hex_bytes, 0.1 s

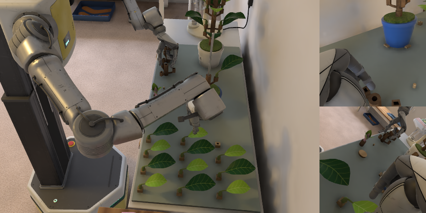R 109 863 811, 3 100 2, -18 -1 98, 14, tips 15 30 134, 16 72 135, 7 47 80, -11 43 71. L 19 926 1281, -17 89 -43, -93 0 36, 23, tips 14 -24 134, 16 -78 136, 7 -47 80, -11 -43 71. Base. Camera 998, -1 68 73, 100 1 0

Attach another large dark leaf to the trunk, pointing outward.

89E77B8D57F884C7E7DD8800800800800800800800800800800800800800800800800800800C7D800800800800800800800800800800800800800800800
